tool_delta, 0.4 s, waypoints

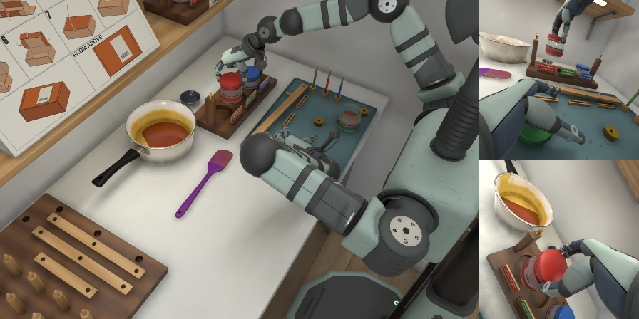R 5 816 1015, 1 100 2, -97 0 24, 56, tips 12 6 104, 20 76 105, 5 74 105, -9 36 47. L 205 920 901, 26 40 88, 96 1 -29, 80, tips 13 7 104, 20 -86 106, 5 -86 105, -8 -34 55. Base. Camera 971, 3 76 65, 100 -3 0

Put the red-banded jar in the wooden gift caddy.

R500525554499500497485t502531494i499483499m500486497r500500500 L500500500500500500499t500500500i500500500m500500500r500500500 B500500500
